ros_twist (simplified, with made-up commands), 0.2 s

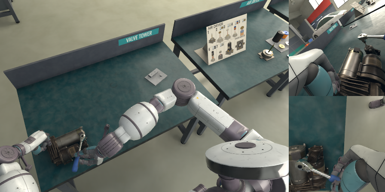R 643 429 128, 56 76 -32, -31 -16 -94, 13, tips 22 41 153, 34 71 154, 9 76 154. L 811 538 96, 12 -17 -98, -54 81 -21, 0, tips 30 -54 100, 25 -63 154, 8 -54 93. Base. Camera 209 401 1134, 45 -37 -81, -58 -81 5

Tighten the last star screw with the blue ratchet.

right_twist: {linear: {x: -0.046, y: -0.083, z: 0.001}, angular: {x: -0.01, y: 0.03, z: 0.92}}
right_gripper: {position: 0.000}
right_thumb: {thumb_x: 0.000, thumb_y: 0.000, thumb_z: 0.000}
right_index: {index_x: 0.000, index_y: 0.000, index_z: 0.000}
right_middle: {middle_x: 0.000, middle_y: 0.000, middle_z: 0.000}
left_twist: {linear: {x: 0.002, y: -0.001, z: 0.002}, angular: {x: 0.00, y: 0.00, z: 0.00}}
left_gripper: {position: 0.000}
left_thumb: {thumb_x: 0.000, thumb_y: 0.000, thumb_z: 0.000}
left_index: {index_x: 0.000, index_y: 0.000, index_z: 0.000}
left_middle: {middle_x: 0.000, middle_y: 0.000, middle_z: 0.000}
cmd_vel: {linear: {x: 0.000, y: 0.000}, angular: {z: 0.00}}
